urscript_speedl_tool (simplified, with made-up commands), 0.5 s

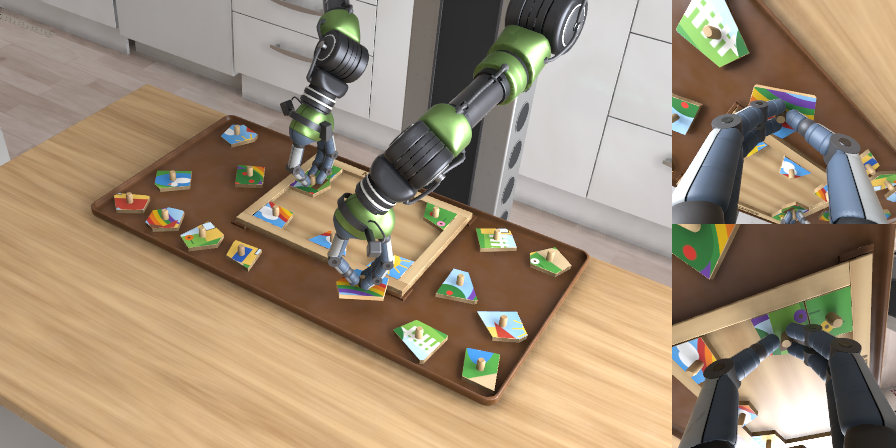R -10 925 1344, 2 100 2, 72 -3 69, 7, tips 0 -13 145, 12 11 146, -12 10 146. L 73 888 1020, 1 100 0, -100 1 -7, 1, tips 0 10 145, 12 -7 146, -12 -9 146. Base. Camera 963, 2 61 79, 100 -4 0

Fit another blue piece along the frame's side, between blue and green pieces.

right: speedl(in_tool([0.017, -0.007, -0.063, 0.00, 0.00, 0.05]), a=5)
right: rq_move(214)
right: set_thumb([0.000, -0.003, 0.000])
right: set_index([0.000, 0.005, 0.000])
right: set_middle([0.000, 0.003, 0.000])
left: speedl(in_tool([-0.106, 0.052, 0.000, -0.02, 0.00, 1.84]), a=5)
left: rq_move(255)
left: set_thumb([0.000, 0.000, 0.000])
left: set_index([0.000, 0.000, 0.000])
left: set_middle([0.000, 0.000, 0.000])
set_base([0.000, 0.000, 0.000])
